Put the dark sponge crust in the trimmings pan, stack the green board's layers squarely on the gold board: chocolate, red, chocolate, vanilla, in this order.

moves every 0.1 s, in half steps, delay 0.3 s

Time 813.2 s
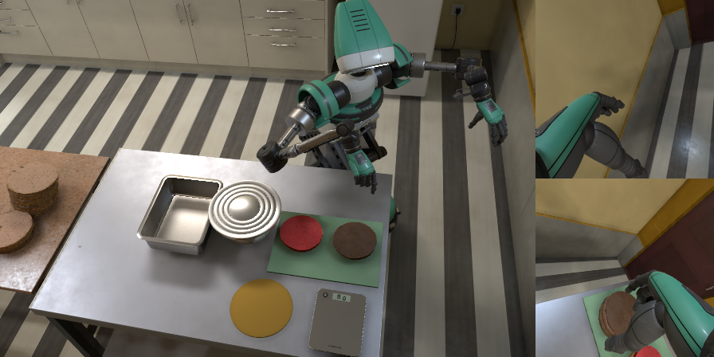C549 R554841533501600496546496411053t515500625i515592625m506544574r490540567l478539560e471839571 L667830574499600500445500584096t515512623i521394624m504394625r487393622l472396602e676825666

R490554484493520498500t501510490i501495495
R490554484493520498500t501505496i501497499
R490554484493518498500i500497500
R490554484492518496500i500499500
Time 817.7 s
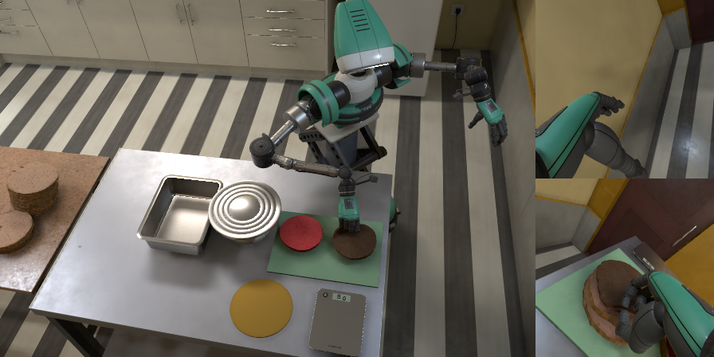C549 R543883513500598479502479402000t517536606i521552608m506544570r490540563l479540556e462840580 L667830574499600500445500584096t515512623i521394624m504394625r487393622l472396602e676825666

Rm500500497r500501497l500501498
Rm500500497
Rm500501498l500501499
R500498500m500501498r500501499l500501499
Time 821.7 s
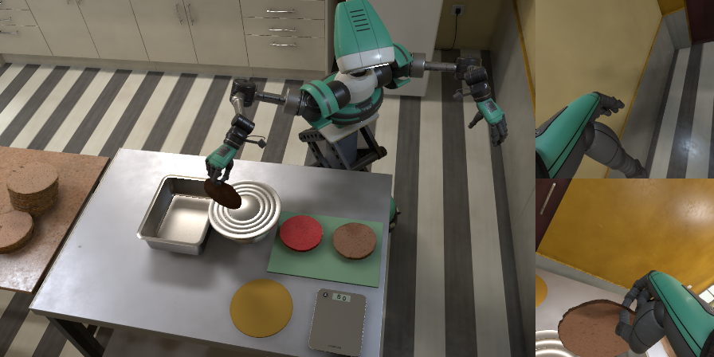C549 R422812519474591467444458429000t517536606i519552609m506545563r490543556l478542551e445807633 L667830574499600500445500584096t515512623i521394624m504394625r487393622l472396602e676825666

R402536523500518500500e495514504
R404544522501516502500e497512503
R410556522501516502500e496516501
R417564522500514500500e496520499
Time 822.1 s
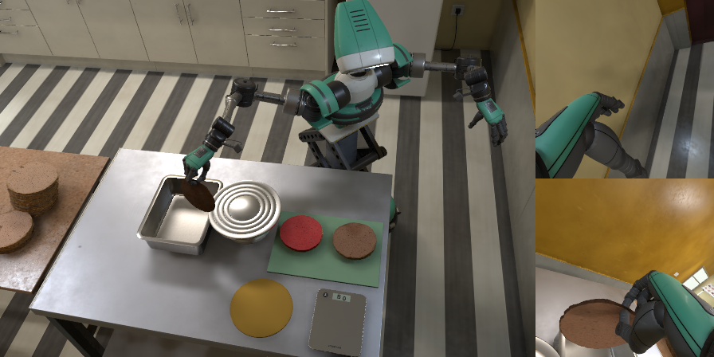C549 R403817524470591470436458436000t517536606i519552609m506545563r490543556l478542551e445809634 L667830574499600500445500584096t515512623i521394624m504394625r487393622l472396602e676825666

R426566519498512501500e496518499
R434568518499512503500e495520497
R448562514501510502500e494522496
R461552511500506500500e496516493
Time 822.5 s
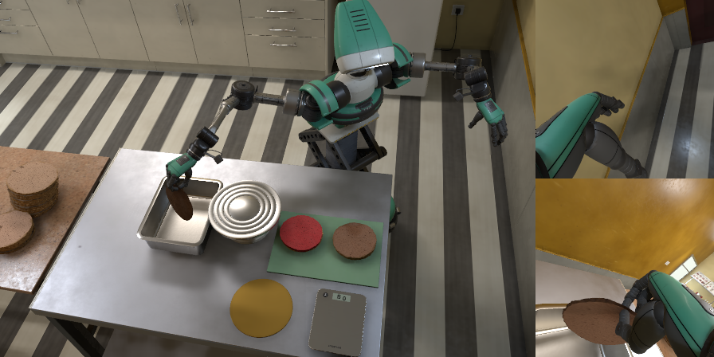C549 R382831529467591474429458444000t517536605i519552609m506545563r490543556l478542551e444813634 L667830574499600500445500584096t515512623i521394624m504394625r487393622l472396602e676825666

R475536506500504500500e499510496
R485524505500504500500
R494510502
hold
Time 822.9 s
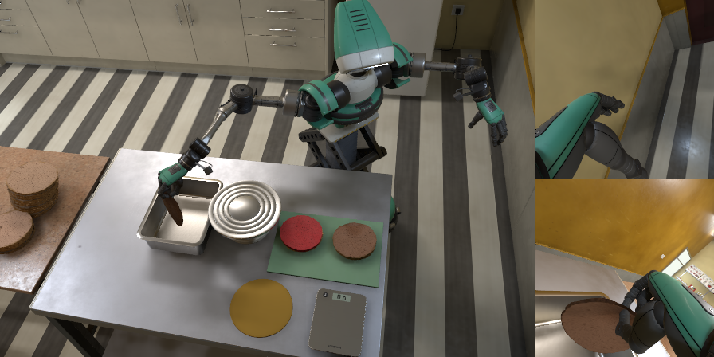C549 R373842531465590475426457448000t517536605i519552609m506545563r490543556l478542551e443816634 L666830574499600500445500584096t515512623i521394624m504394625r487393622l472396602e676825666

hold
hold
R500500500
hold
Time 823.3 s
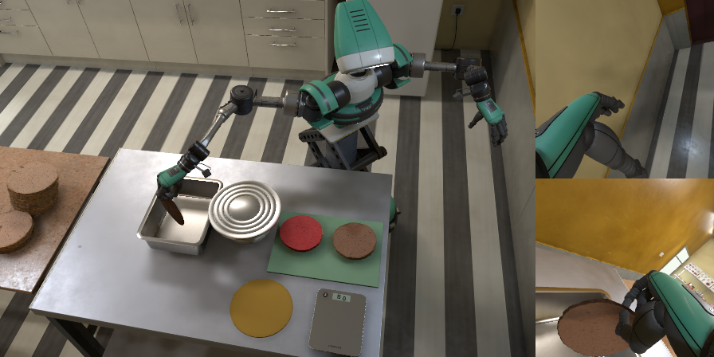C549 R372844531465590476425457449000t517536605i519552609m506545563r490543556l478542551e443817633 L667830574499600500445500584096t515512623i521394624m504394625r487393622l472396602e676825666

hold
hold
hold
hold
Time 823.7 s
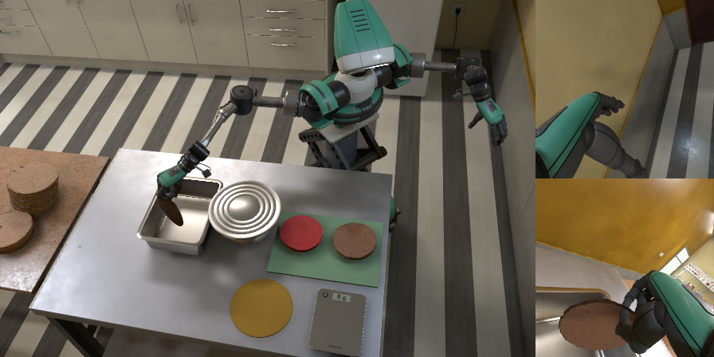C549 R372844531465590476426457449000t517536605i519552609m506545563r490543556l478542551e443817633 L667830574499600500445500584096t515512623i521394624m504394625r487393622l472396602e676825666

hold
hold
hold
hold
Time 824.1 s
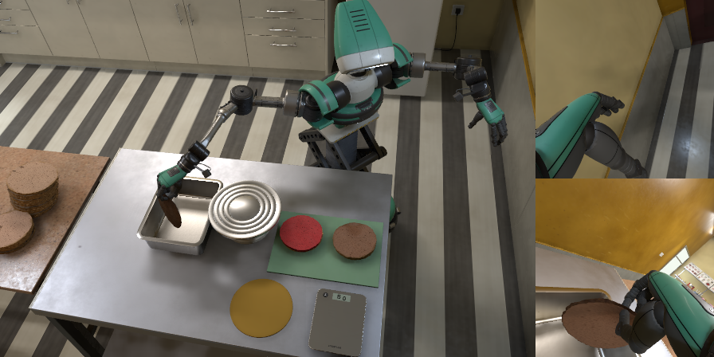C549 R372844531465590476426457449000t517537605i519552609m506545563r490543556l478542551e443817633 L667830574499600500445500584096t515512623i521394624m504394625r487393622l472396602e676825666

hold
hold
hold
hold
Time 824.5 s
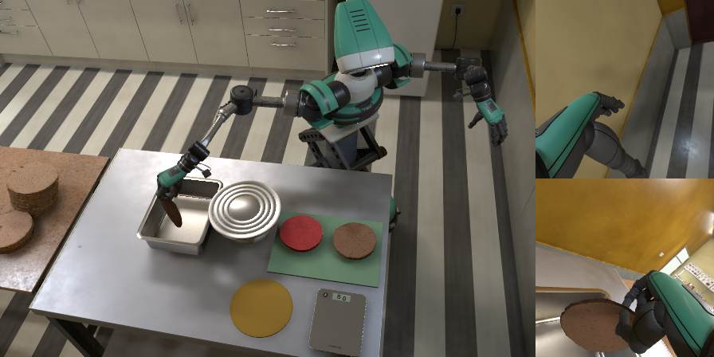C549 R372844531465590476426457449000t517537605i519552609m506545563r490543556l478542551e443817633 L667830574499600500445500584096t515512623i521394624m504394625r487393622l472396602e676825666

hold
R489510493
R476520485
R470528481
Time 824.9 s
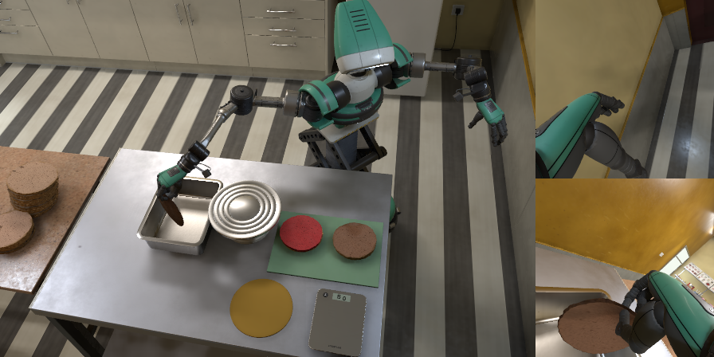C549 R372844531465590476426457449000t517536605i519552609m506545563r490543556l478542551e443817633 L667830574499600500445500584096t515512623i521394624m504394625r487393622l472396602e676825666

R471528478500498500500
R472526480
R473524484
R485528492
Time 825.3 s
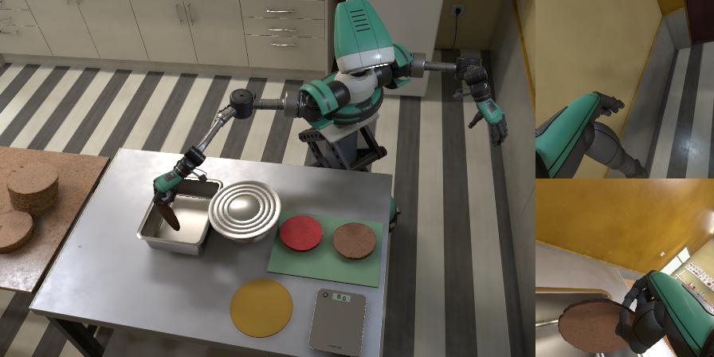C549 R367849528465591476426458448000t517537605i519552609m506545563r490543556l478542551e442819629 L667830574499600500445500584096t515512623i521394624m504394625r487393622l472396602e676825666

R500530500500500500500
R511532509503500497500e498510511
R520532516506500494500e498508518
R534530526507500489500e498500530
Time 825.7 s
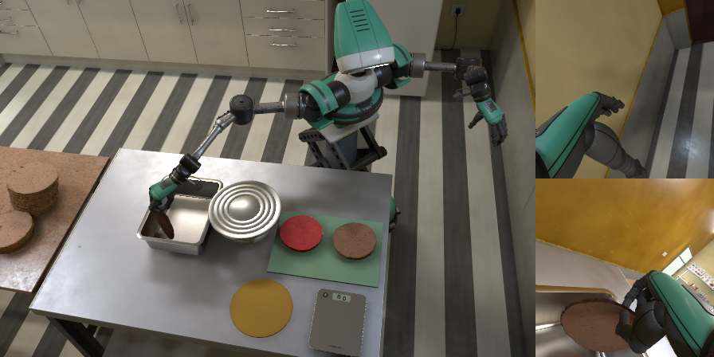C549 R363855525465591476426458448000t517537605i519552609m506545563r490543556l478542551e442821622 L667830574499600500445500584096t515512623i521394624m504394625r487393622l472396602e676825666

R550528536510500486500e500492542
R561530543511500484500e502488550
R564538546511500484500e502492550
R559548543511500484500e501500542
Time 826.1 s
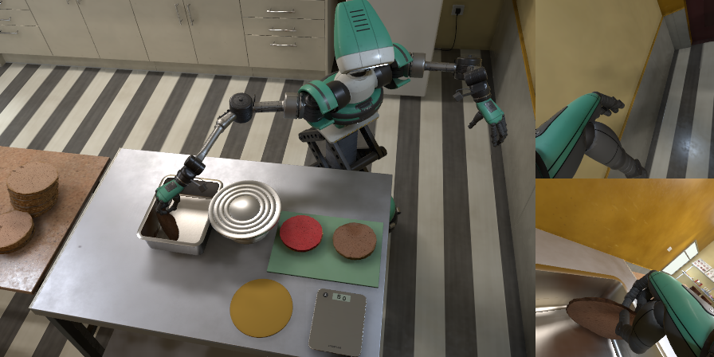C549 R369862529471593479424464446000t517537605i519552609m506545563r490543556l478542551e442822627 L666830574499600500445500584096t515512623i521394624m504394625r487393622l472396602e676825666

R550556536511500484500
R539562529511500484500
R531560523511502484500
R522546514511500484500
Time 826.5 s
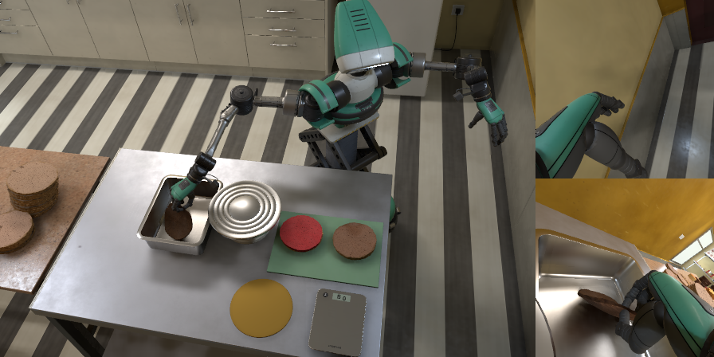C549 R383872539482598488420479444000t517537605i519552609m506545563r490543556l478542551e442821638 L667830575499600500445500584096t515512623i521394624m504394625r487393622l472396602e676825666

R511532507510500486500
R503518503507500489500
R501508502506500492500
R500502500t500501499i500500497m500500502r500499502l500499501
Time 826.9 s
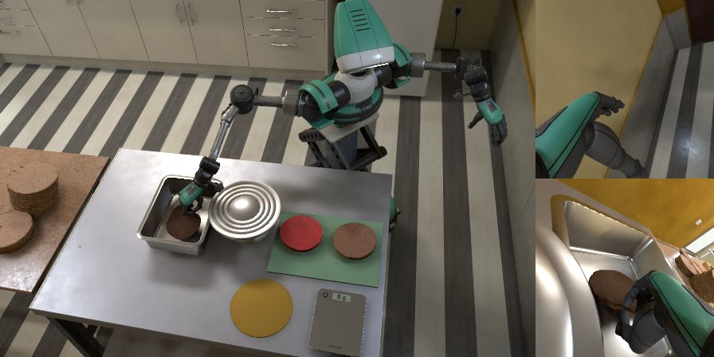C549 R389883543493600495418492443000t517537605i519552609m506545563r490543556l478542551e442821638 L667830574499600500445500584096t515512623i521394624m504394625r487393622l472396602e676825666

R503500501t500492501i499511499m500500504r500499504l501499503
R506498504t500487501i498518499m500497508r501497507l501498507e500506506
R506496506t500487502i498519500m500499509r500498508l501499505
R506496504t499491502i498511500m500500507l500499502
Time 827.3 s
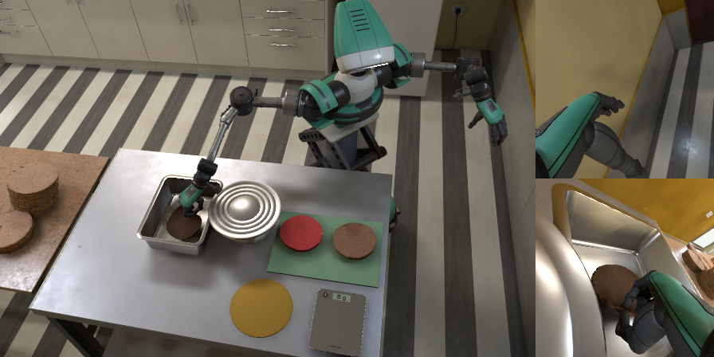C549 R389884543497600498418496442000t517536605i519553608m506545564r490542557l478541551e442821636 L667830574499600500445500584096t515512623i521394624m504394625r487393622l472396602e676825666

Rt499496500l500500502
Ri500501500
Rt500500499
R500496500l500500501
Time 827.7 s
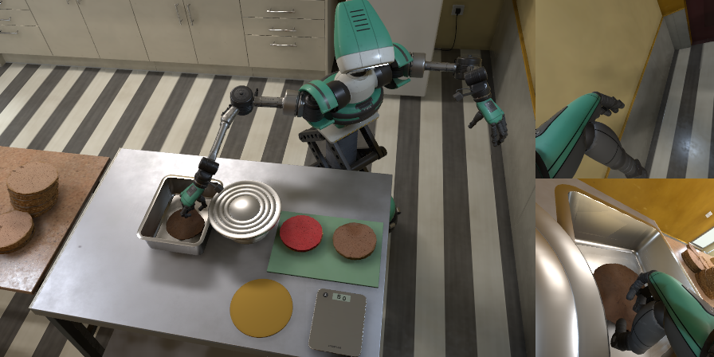C549 R390884544497600498418496442020t517522608i517572607m506544573r490540565l478540557e442822638 L667830575499600500445500584096t515512623i521394624m504394625r487393622l472396602e676825666

R500486500
R500470500
R500450500
R504432501e501486504
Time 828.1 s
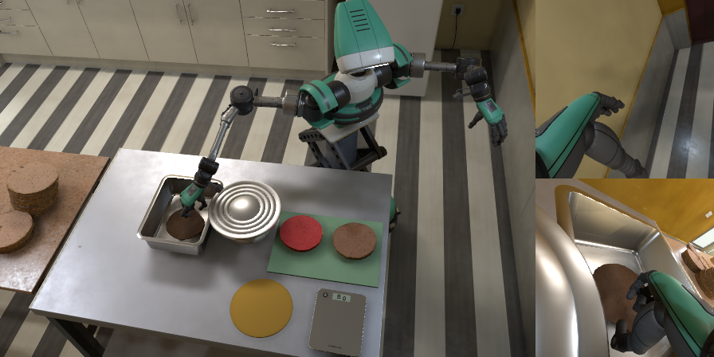C549 R390883544497600498418496442021t517522607i517572607m506544574r490540566l478540559e442822638 L667830574499600500445500584096t515512623i521394624m504394625r487393622l472396602e676825666

R514414497500498500500e504482505
R525402492500496500500e506476504
R544404487498490501500e506474506
R563416481498484501500e506480511
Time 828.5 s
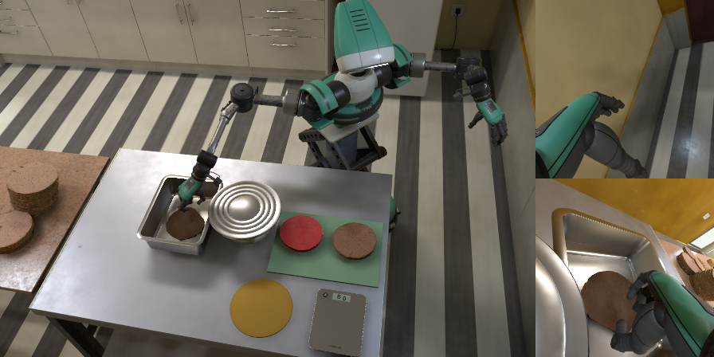C549 R391869544497600498419496442021t517522607i517572607m506544574r490540566l478540559e443818639 L666830574499600500445500584096t515512623i521394624m504394625r487393622l472396602e676825666

R581436477497480503500e504486511
R592454473496478501500e503490509
R600468470494476502500e503494508
R604480469494474502500e501500504
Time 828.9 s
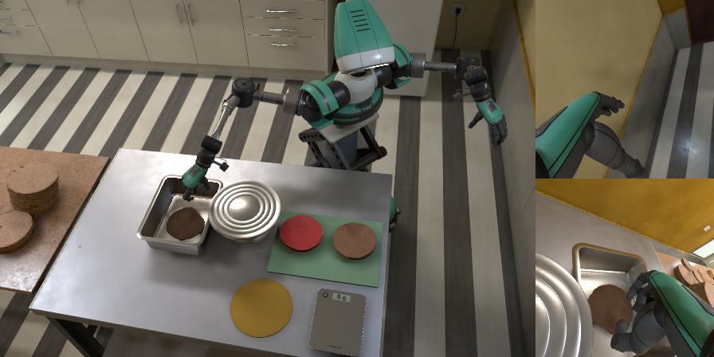C549 R401852541496600496424495436021t517522607i517572607m506544574r490540566l478540559e444814640 L667830574499600500445500584096t515512623i521394624m504394625r487393622l472396602e676825666

R605488469494474502500e499502498
R606496470496474501500e497504492
R606500470496472501500
R606504470494472502500
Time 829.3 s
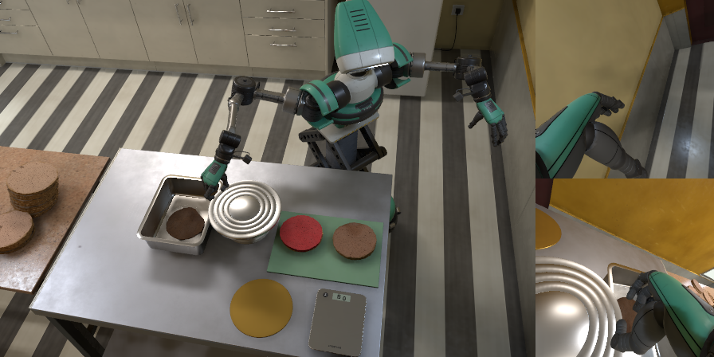C549 R422846534495599491436490423021t517522607i517572607m506544574r490540566l478540559e445813642 L667830574499600500445500584096t515512623i521394624m504394625r487393622l472396602e676825666

R605506469494474502500
R605506469494474502500e496506470
R604508471494474502500e496508463
R604508471494474502500e497508459
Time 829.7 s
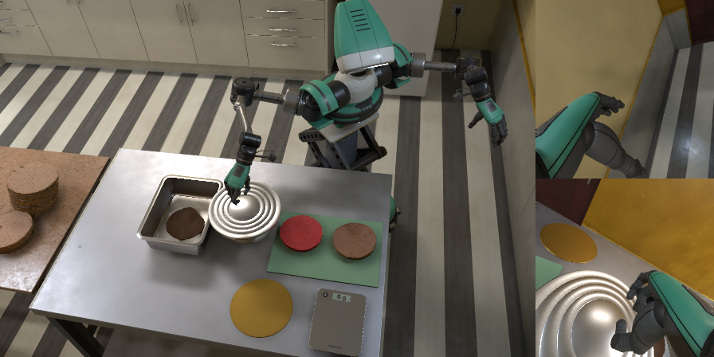C549 R445846528494599487453486413021t517522607i517572607m506544574r490540566l478540559e444813640 L667830574499600500445500584096t515512623i521394624m504394625r487393622l472396602e676825666

R597506474496476501500e498504456
R583504476496478501500e499506458
R559502482496484501500
R539500489498490501500
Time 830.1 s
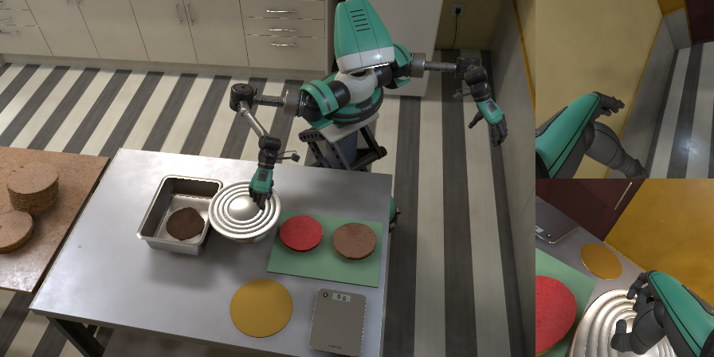C549 R467848521495598482470482406021t517522607i517572607m506544574r490540566l478540559e443814632 L667830574499600500445500584096t515512623i521394624m504394625r487393622l472396602e676825666

R518500496
hold
hold
hold
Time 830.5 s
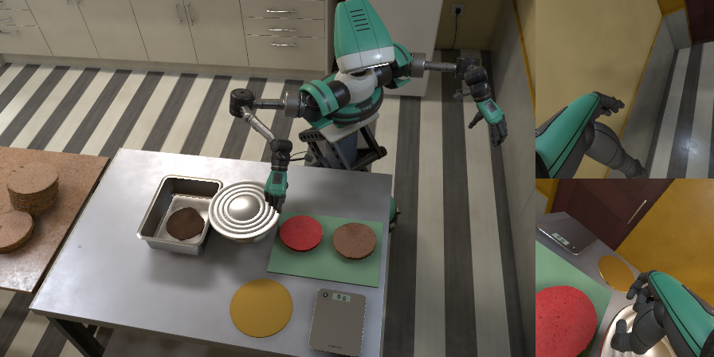C549 R479848518496598480480480404021t517522607i517572607m506544574r490540566l478540559e443815625 L667830574499600500445500584096t515512623i521394624m504394625r487393622l472396602e676825666

B496498506
B490495516
B483491529
B477488540
B470484550
B465481558
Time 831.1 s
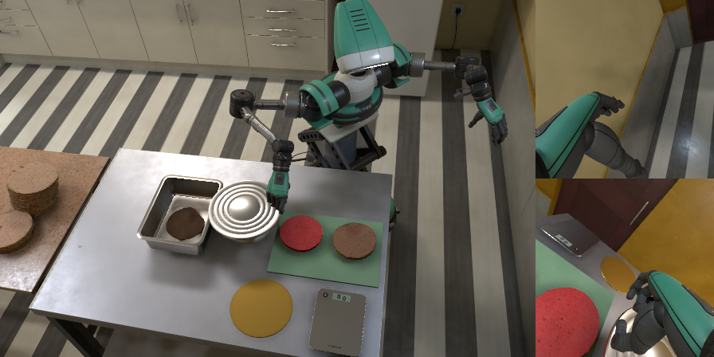C549 R481848517496598480482480404021t517522607i517572607m506544574r490540566l478540559e442815624 L668831577499600500443500582096t515512623i521394624m504394625r487393622l472396602e674825670

B461478566
B458476573
B456474577
B454473580
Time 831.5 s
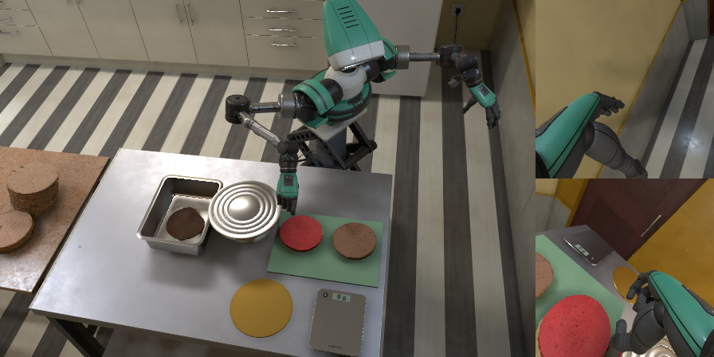C549 R492848514499598480498480402021t517522607i517572607m506544574r490540566l478540559e437815611 L667831605499600499431500572096t515512623i521394624m504394625r487393622l472396602e656825700

B454473580
B454473579
B456474576
B459476571
